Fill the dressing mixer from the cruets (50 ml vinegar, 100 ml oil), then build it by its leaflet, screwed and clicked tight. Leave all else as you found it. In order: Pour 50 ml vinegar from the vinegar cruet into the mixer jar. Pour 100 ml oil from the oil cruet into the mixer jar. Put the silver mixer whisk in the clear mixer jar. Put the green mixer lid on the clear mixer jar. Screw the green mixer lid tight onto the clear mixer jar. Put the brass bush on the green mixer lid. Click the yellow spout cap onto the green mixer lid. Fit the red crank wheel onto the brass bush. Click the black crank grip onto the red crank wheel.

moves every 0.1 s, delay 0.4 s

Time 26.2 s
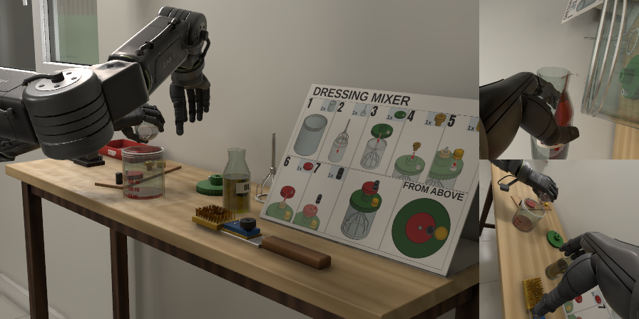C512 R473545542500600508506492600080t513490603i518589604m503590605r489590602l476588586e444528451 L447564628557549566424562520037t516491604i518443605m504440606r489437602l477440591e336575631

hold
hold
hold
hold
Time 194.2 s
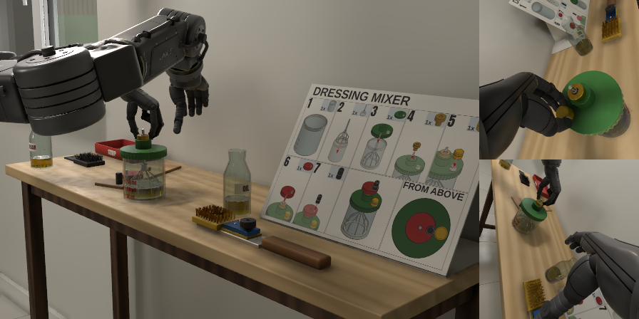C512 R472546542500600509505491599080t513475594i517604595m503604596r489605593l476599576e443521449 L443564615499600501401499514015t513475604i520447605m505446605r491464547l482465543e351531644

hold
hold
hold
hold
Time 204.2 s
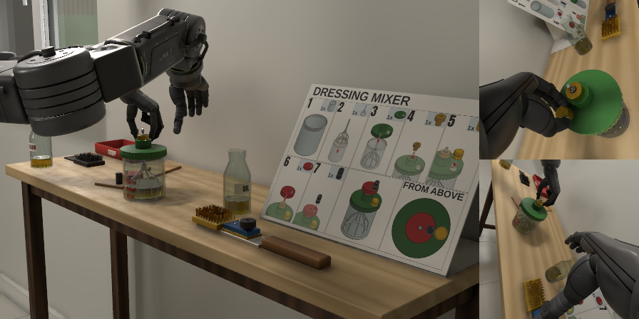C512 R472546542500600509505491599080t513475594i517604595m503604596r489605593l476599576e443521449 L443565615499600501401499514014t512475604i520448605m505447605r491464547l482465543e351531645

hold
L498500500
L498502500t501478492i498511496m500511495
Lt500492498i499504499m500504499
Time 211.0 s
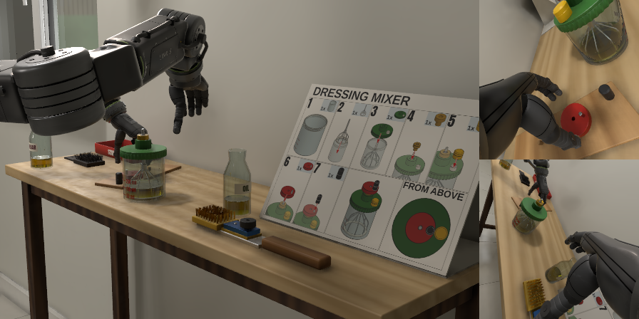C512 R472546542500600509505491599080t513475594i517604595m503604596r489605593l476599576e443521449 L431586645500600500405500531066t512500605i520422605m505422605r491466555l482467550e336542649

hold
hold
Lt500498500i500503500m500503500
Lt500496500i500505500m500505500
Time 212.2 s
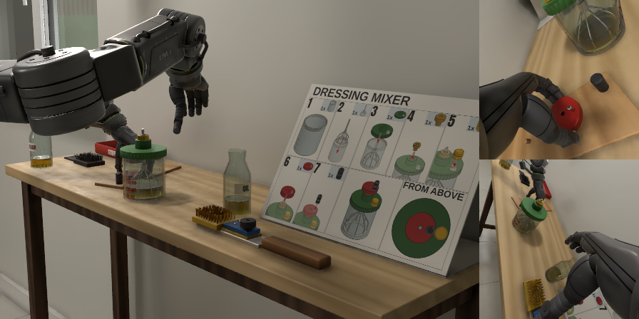C512 R472546542500600509505491599080t513475594i517604595m503604596r489605593l476599576e443521449 L431593645500600500405500531052t513495605i520430605m505430605r491466555l482467550e336546648

Lt502473496i499511498m499511497r500500497l501500498
Lt503465492i499516497m499516495
Lt502468493l501500498
Lt502466491i498519496m500518495r500500498l501500498
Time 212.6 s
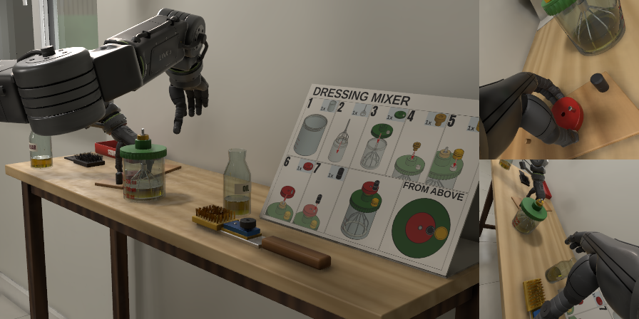C512 R472546542500600509505491599080t513475594i517604595m503604596r489605593l476599576e443521449 L431593645500600500405500531049t513494605i520432605m505432605r491466555l482467550e336546648

Lr500500498
Lr500500498l500500498
hold
Lt503466491r500500498l500500498
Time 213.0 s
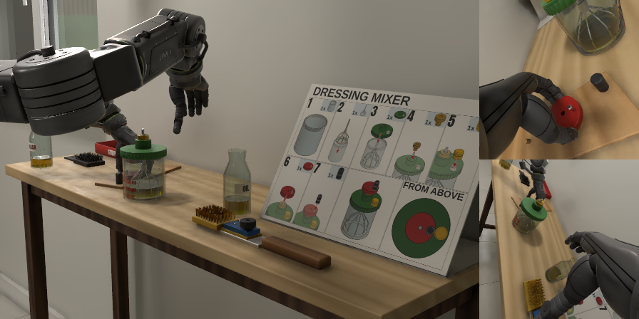C512 R472546542500600509505491599080t513475594i517604595m503604596r489605593l476599576e443521449 L431593645500600500405500531046t513491605i520433605m505433605r491466553l483467548e336546648

hold
hold
L498492500r500499498l500499499
L498483500
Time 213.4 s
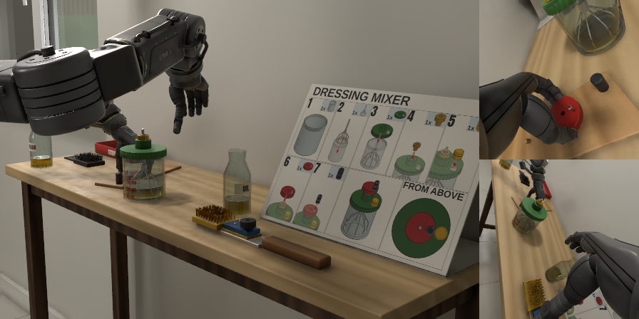C512 R472546542500600509505491599080t513475594i517604595m503604596r489605593l476599576e443521449 L431593645500600500405500531045t512491605i520433605m505433605r492466551l482467546e336546648

L499471500
L499463498
L502453491e504477504
L505448482r500499499l500499499
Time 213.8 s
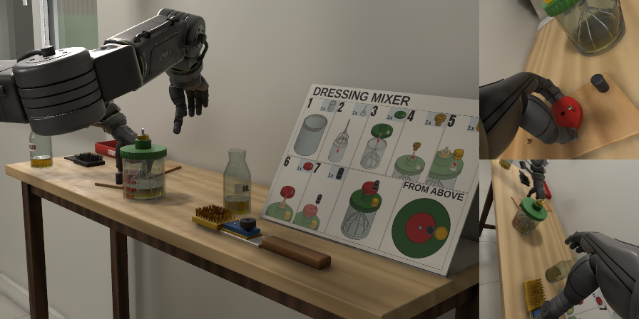C512 R472546542500600509505491599080t513475594i517604595m503604596r489605593l476599576e443521449 L431592645500600500405500531045t513491605i520433605m505433605r492466549l482467544e336546648

L508448470
L511450462
L513452457
L513453456
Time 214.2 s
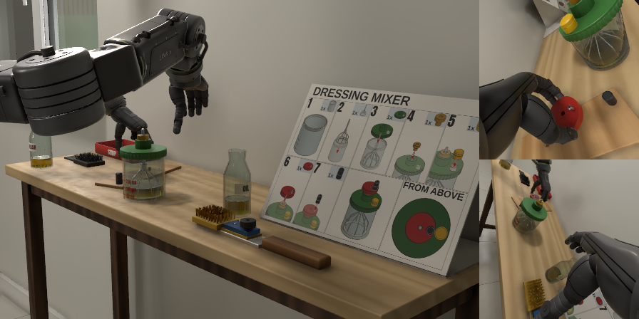C512 R472546542500600509505491599080t513475594i517604595m503604596r489605593l476599576e443521449 L432579644500600500405500531045t513491605i520433605m505433605r492466548l482466544e336541649

L513454456
Re502499501 L513454456e526473488
L513454456e526469486
L512455457e525464484
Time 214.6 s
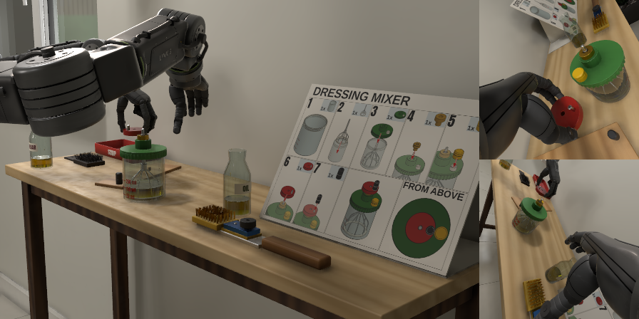C512 R472546542500600509505491599080t513475594i517604595m503604596r489605593l476599576e443521449 L436561631500600500405500531045t513491605i520433605m505433605r492465547l482465543e341532649

L510466463e520469485
L508480471e514479488
L504497483e509493493
L501508493
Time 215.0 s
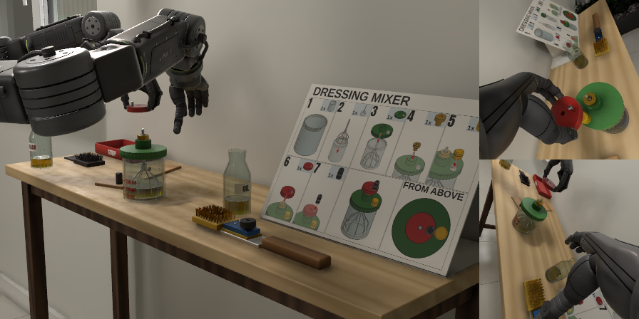C512 R472546542500600509505491599080t513475594i517604595m503604596r489605593l476599576e443521449 L442545615500600500405500531045t513491605i520433605m505433605r492465547l482465543e350523645

L499510498
L498506500
hold
hold
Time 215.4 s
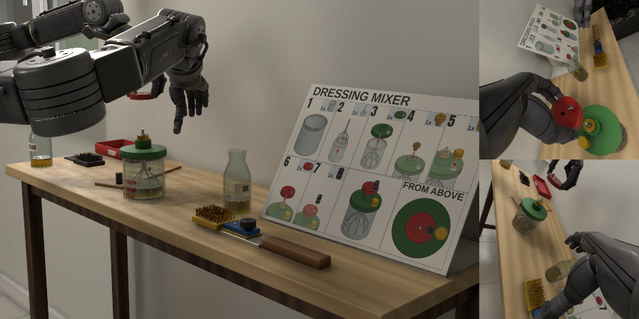C512 R472546542500600509505491599080t513475594i517604595m503604596r489605593l476599576e443521449 L445540606500600500405500531045t513491605i520433605m505433605r492465547l482465543e356515641

hold
hold
hold
hold
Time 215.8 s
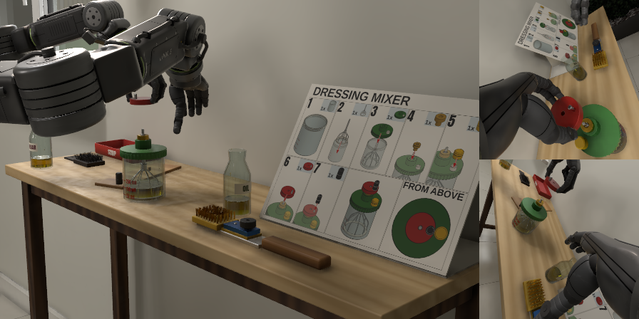C512 R472546542500600509505491599080t513475594i517604595m503604596r489605593l476599576e443521449 L445541606500600500405500531045t513491605i520433605m505433605r492465547l482465543e356516641

hold
hold
hold
hold
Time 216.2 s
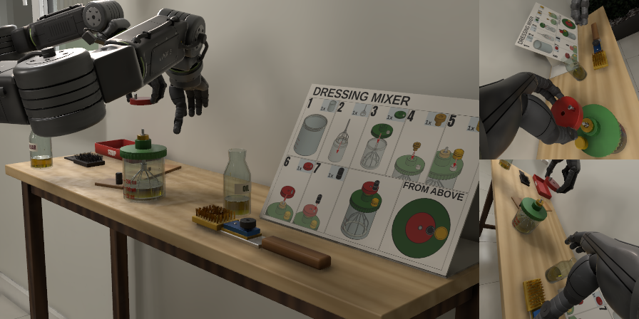C512 R472546542500600509505491599080t513475594i517604595m503604596r489605593l476599576e443521449 L445541606500600500405500531045t513491605i520433605m505433605r492465547l482465543e356516641

hold
hold
hold
hold
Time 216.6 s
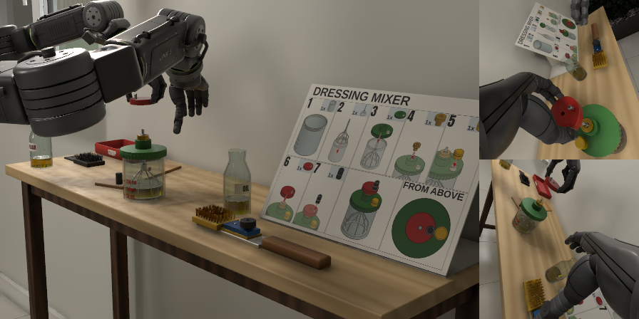C512 R472546542500600509505491599080t513475594i517604595m503604596r489605593l476599576e443521449 L445541606500600500405500531045t513491605i520433605m505433605r492465547l482465543e356516641

hold
hold
hold
hold
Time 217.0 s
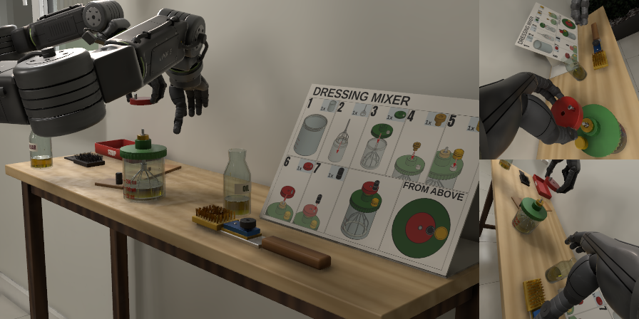C512 R472546542500600509505491599080t513475594i517604595m503604596r489605593l476599576e443521449 L445541606500600500405500531045t513491605i520433605m505433605r492465547l482465543e356516641

hold
hold
hold
hold
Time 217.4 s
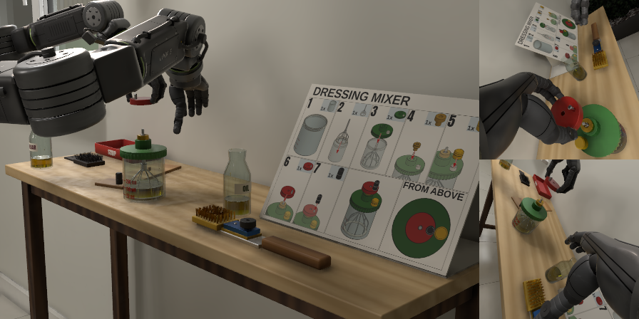C512 R472546542500600509505491599080t513475594i517604595m503604596r489605593l476599576e443521449 L445541606500600500405500531045t513491605i520433605m505433605r492465547l482465543e356516641

hold
hold
hold
hold
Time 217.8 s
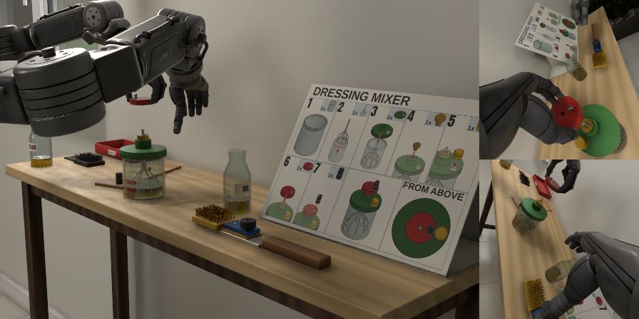C512 R472546542500600509505491599080t513475594i517604595m503604596r489605593l476599576e443521449 L445541606500600500405500531045t513491605i520433605m505433605r492465547l482465543e356516641

hold
L498510500m500516496r500499500
L498521501499500500500
L498529501
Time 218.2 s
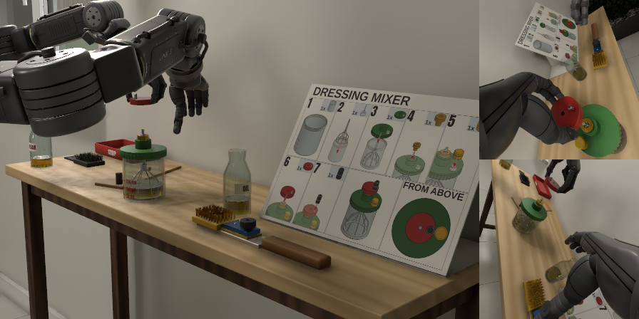C512 R472546542500600509505491599080t513475594i517604595m503604596r489605593l476599576e443521449 L445541606500600500405500531045t513491605i520433605m505433605r492465547l482465543e356516641

L498529501
L498524501499500500500
L498517501
L498510501
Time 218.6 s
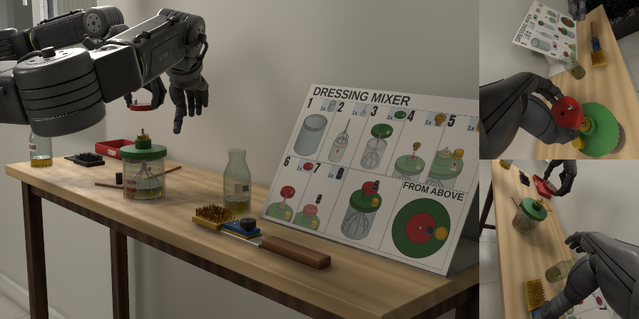C512 R472546542500600509505491599080t513475594i517604595m503604596r489605593l476599576e443521449 L445547606500600499405500531045t513491605i520433605m505433605r492464547l482465543e355519642

hold
hold
hold
hold
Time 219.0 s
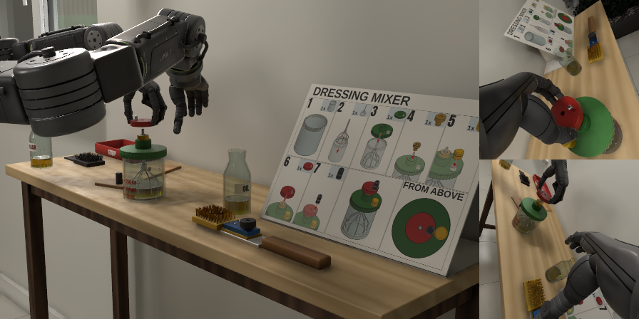C512 R472546542500600509505491599080t513475594i517604595m503604596r489605593l476599576e443521449 L445554606500600498405500531045t513491605i520433605m505433605r492464547l482465543e355523643

hold
hold
L499499499
L499500499
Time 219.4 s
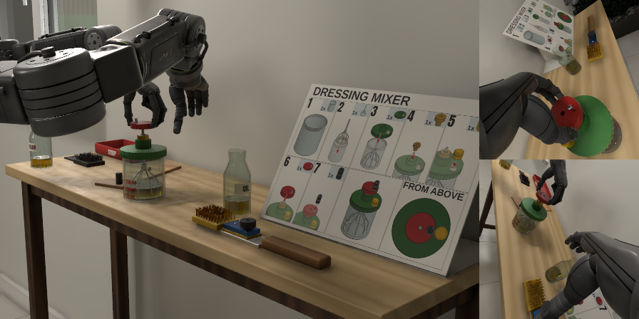C512 R472546542500600509505491599080t513475594i517604595m503604596r489605593l476599576e443521449 L444555606500600498405500531045t513491605i520433605m505433605r492464547l482465543e354524643

L499502499
L499503500
L498504500
L498503500
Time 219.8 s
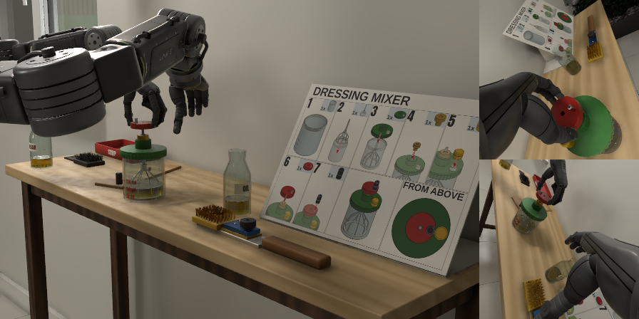C512 R472546542500600509505491599080t513475594i517604595m503604596r489605593l476599576e443521449 L445555606500600498405500531045t513491605i520433605m505433605r492464547l482465543e354524643

L498502500
hold
hold
hold
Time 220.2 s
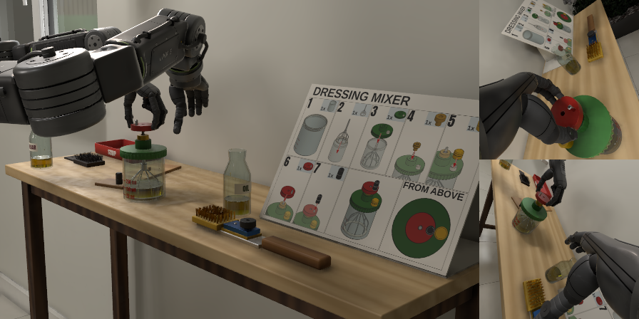C512 R472546542500600509505491599080t513475594i517604595m503604596r489605593l476599576e443521449 L445556606500600498405500531045t513491605i520433605m505433605r492464547l482465543e355524643

hold
hold
hold
hold
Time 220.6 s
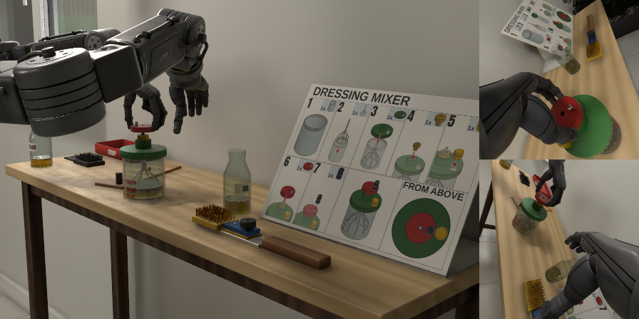C512 R472546542500600509505491599080t513475594i517604595m503604596r489605593l476599576e443521449 L445557606500600498405500531045t513491605i520433605m505433605r492464547l482465543e354525643

hold
hold
hold
hold
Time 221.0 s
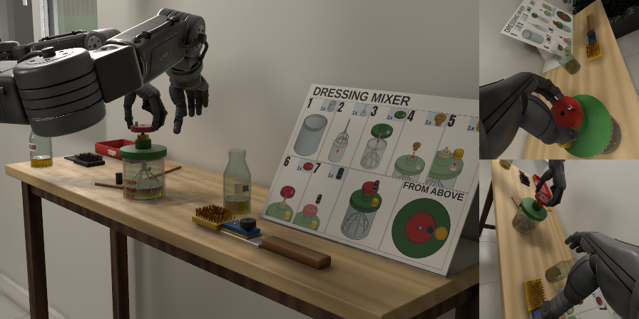C512 R472546542500600509505491599080t513475594i517604595m503604596r489605593l476599576e443521449 L445557606500600498405500531045t513491605i520433605m505433605r492464547l482465543e354525643

hold
hold
hold
hold
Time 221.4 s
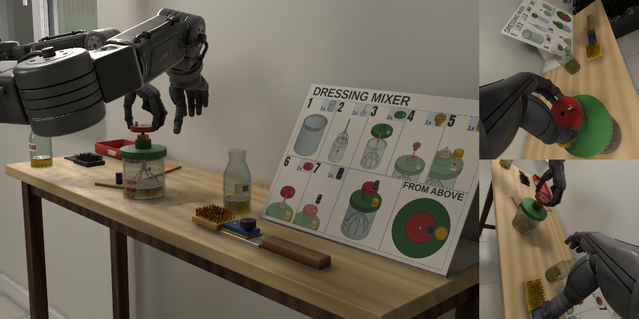C512 R472546542500600509505491599080t513475594i517604595m503604596r489605593l476599576e443521449 L445557606500600498405500531045t513491605i520433605m505433605r492464547l482465543e354524643

hold
hold
hold
hold
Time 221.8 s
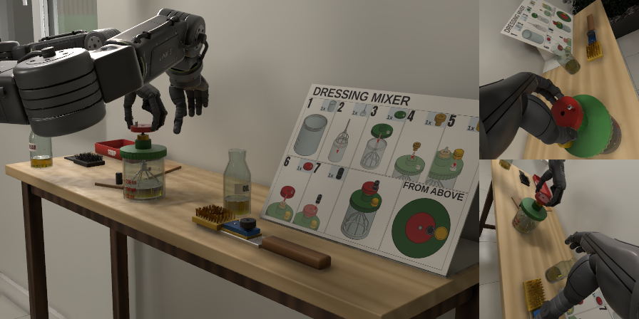C512 R472546542500600509505491599080t513475594i517604595m503604596r489605593l476599576e443521449 L445557606500600498405500531045t513491605i520433605m505433605r492464547l482465543e354524643

hold
L499502500
L499504500
L499507500
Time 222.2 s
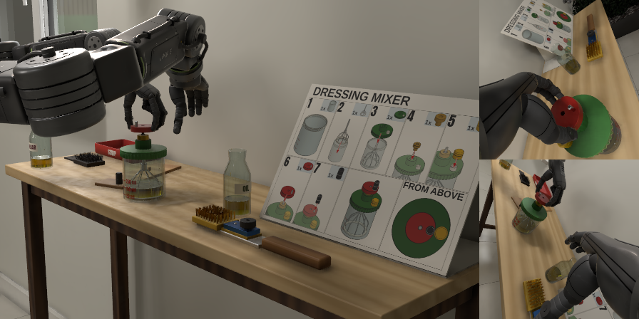C512 R472546542500600509505491599080t513475594i517604595m503604596r489605593l476599576e443521449 L445557606500600498405500531045t513491605i520433605m505433605r492464547l482465543e354524643

L498508500
L498509500
L498510500
L498512500
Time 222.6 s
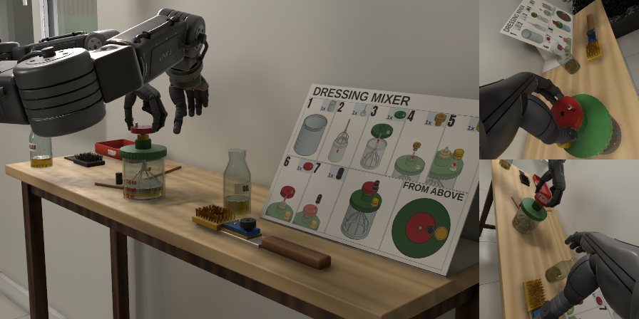C512 R472546542500600509505491599080t513475594i517604595m503604596r489605593l476599576e443521449 L445558606500600498405500531045t513491605i520433605m505433605r492464547l482465543e354525643

L499514501500500500500
hold
hold
hold
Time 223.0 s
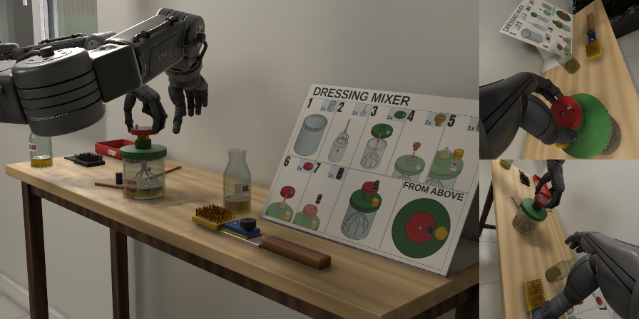C512 R472546542500600509505491599080t513475594i517604595m503604596r489605593l476599576e443521449 L445559606501600498405501531045t512491604i520433605m504433605r492464547l482465543e354526643

hold
hold
L498505501
L498500501
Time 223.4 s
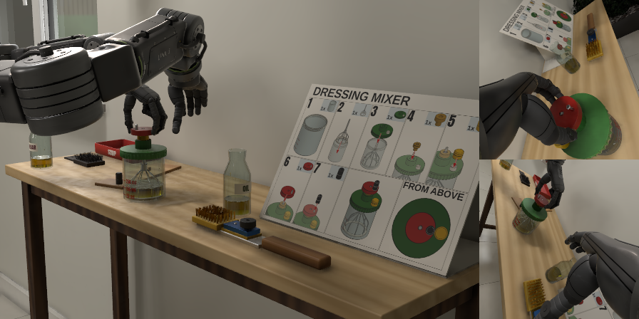C512 R472546542500600509505491599080t513475594i517604595m503604596r489605593l476599576e443521449 L445559606501600498405502531045t512492604i520434605m504434604r492464547l482465543e354526643

L498497500
L498496500
L498495500
L498494500
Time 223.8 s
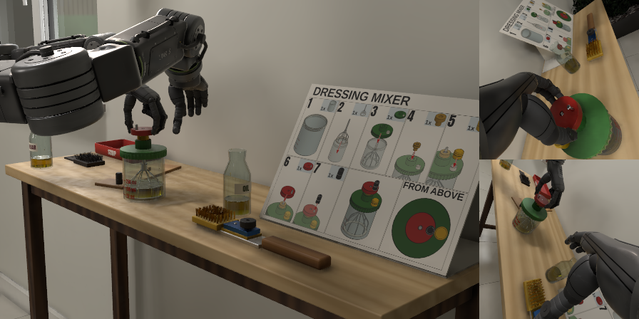C512 R472546542500600509505491599080t513475594i517604595m503604596r489605593l476599576e443521449 L445559606501600498405501531045t512492604i520434605m504434604r492464547l482465543e354526643

hold
hold
hold
hold
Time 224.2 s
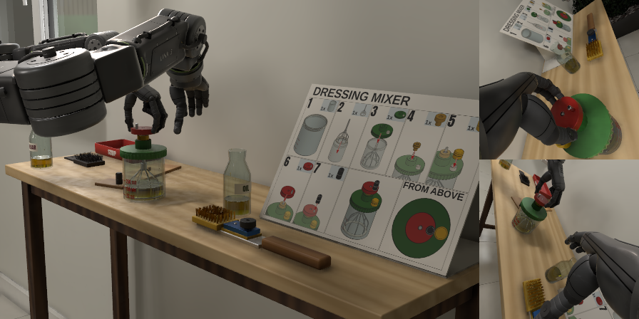C512 R472546542500600509505491599080t513475594i517604595m503604596r489605593l476599576e443521449 L445558606500600498405501531046t512492604i520434605m504434605r492464547l482465543e354525643

hold
hold
hold
hold
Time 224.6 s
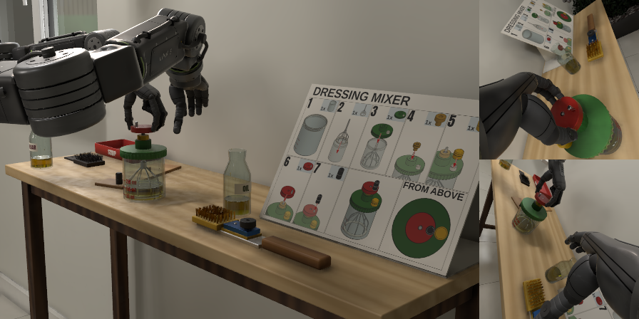C512 R472546542500600509505491599080t513475594i517604595m503604596r489605593l476599576e443521449 L445557606500600498405501531046t512492604i520434605m504434605r492464547l482465543e354525643

hold
hold
hold
hold
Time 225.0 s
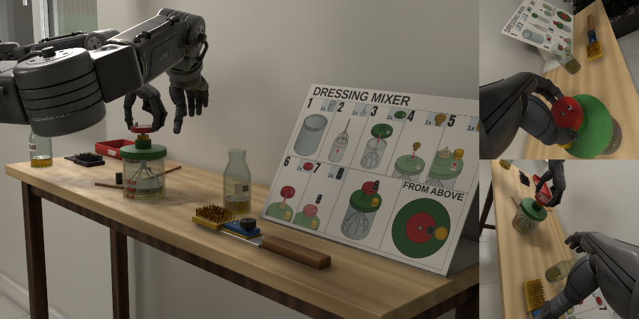C512 R472546542500600509505491599080t513475594i517604595m503604596r489605593l476599576e443521449 L445557606500600498405501531046t512492604i520434605m504434605r492464547l482465543e354525643

hold
hold
hold
hold
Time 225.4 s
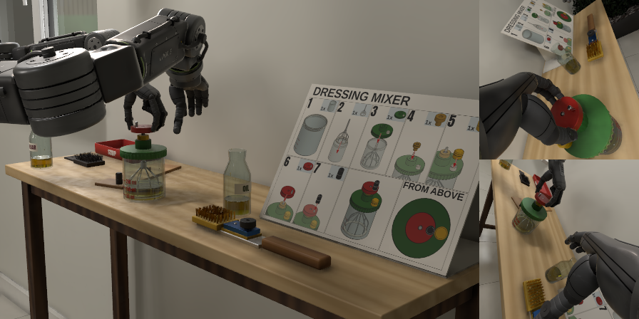C512 R472546542500600509505491599080t513475594i517604595m503604596r489605593l476599576e443521449 L445557606500600498405501531046t512492604i520434605m504434605r492464547l482465543e354525643

hold
hold
hold
Li499517497m500517495
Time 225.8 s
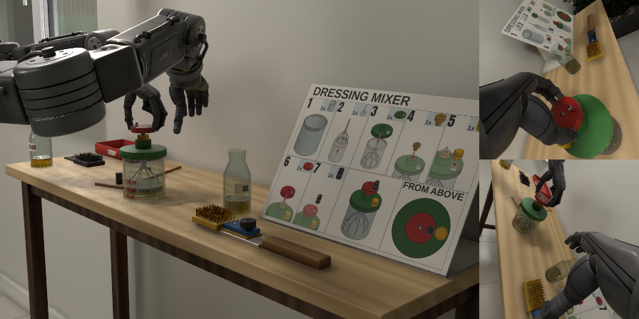C512 R472546542500600509505491599080t513475594i517604595m503604596r489605593l476599576e443521449 L445557606500600498405501531046t512492604i520434605m504434605r492464547l482465543e354525643

hold
hold
hold
hold
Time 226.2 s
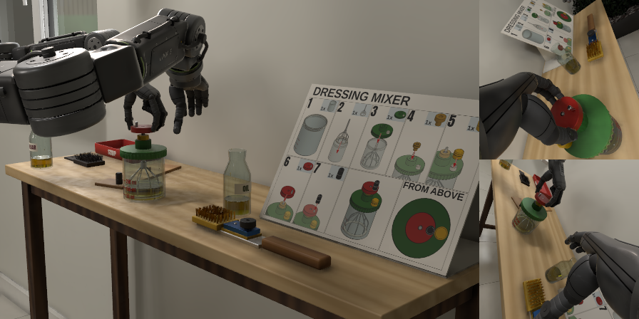C512 R472546542500600509505491599080t513475594i517604595m503604596r489605593l476599576e443521449 L445557606500600498405501531046t512492604i520434605m504434605r492464547l482465543e354525643

hold
hold
hold
hold
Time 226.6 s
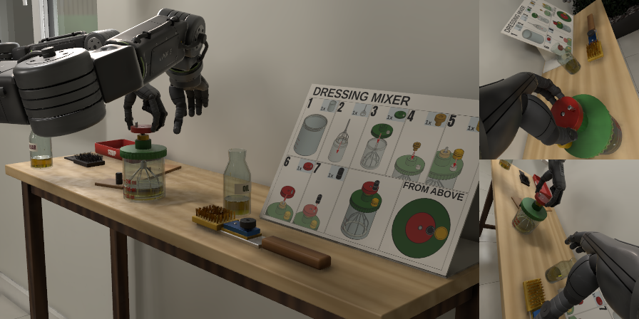C512 R472546542500600509505491599080t513475594i517604595m503604596r489605593l476599576e443521449 L445557606500600498405501531045t512492604i521434605m505434605r492464547l482465543e354525643

hold
hold
hold
hold
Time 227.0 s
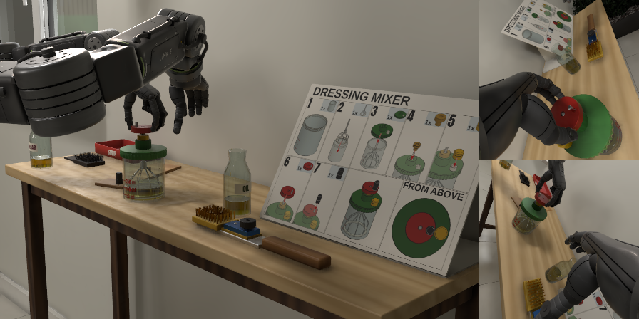C512 R472546542500600509505491599080t513475594i517604595m503604596r489605593l476599576e443521449 L445557606500600498405501531045t512492604i521434605m505434605r492464547l482465543e354525643

hold
hold
hold
hold
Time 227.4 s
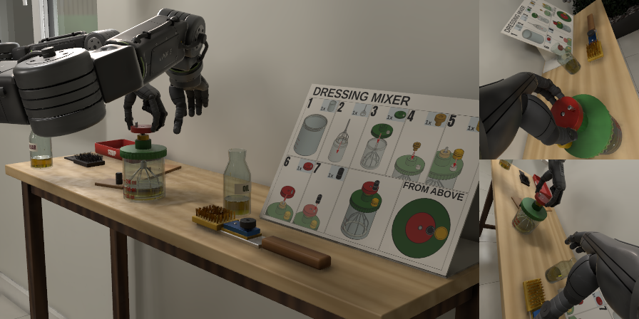C512 R472546542500600509505491599080t513475594i517604595m503604596r489605593l476599576e443521449 L445557606500600498405501531045t512492604i521434605m505434605r492464547l482465543e354525643

hold
hold
hold
hold
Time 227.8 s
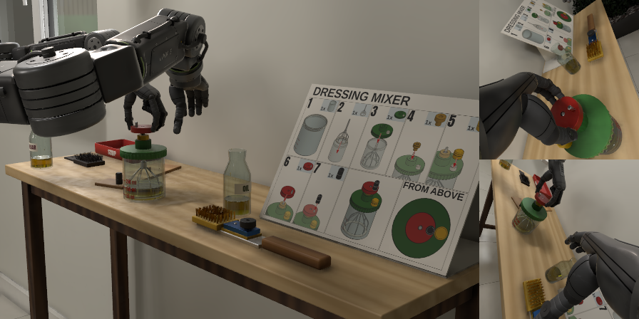C512 R472546542500600509505491599080t513475594i517604595m503604596r489605593l476599576e443521449 L445557606500600498405501531045t512492604i521434605m505434605r492464547l482465543e354525643

hold
hold
hold
hold
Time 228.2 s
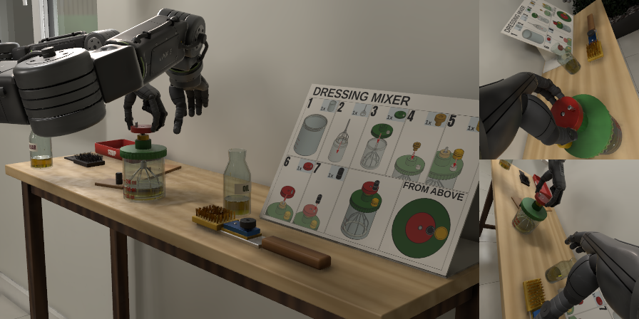C512 R472546542500600509505491599080t513475594i517604595m503604596r489605593l476599576e443521449 L445557606500600498405501531045t512492604i521434605m505434605r492464547l482465543e354525643

hold
hold
hold
hold
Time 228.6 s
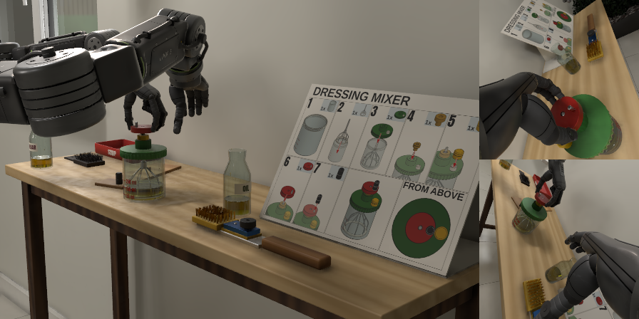C512 R472546542500600509505491599080t513475594i517604595m503604596r489605593l476599576e443521449 L445557606500600498405501531045t512492604i521434605m505434605r492464547l482465543e354525643

hold
hold
hold
hold
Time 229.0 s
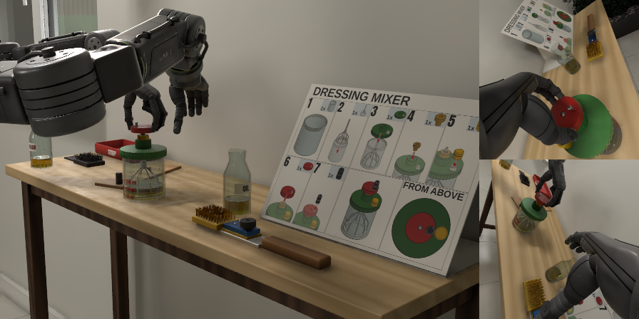C512 R472546542500600509505491599080t513475594i517604595m503604596r489605593l476599576e443521449 L445557606500600498405501531045t512492604i521434605m505434605r492464547l482465543e354525643

hold
hold
hold
hold
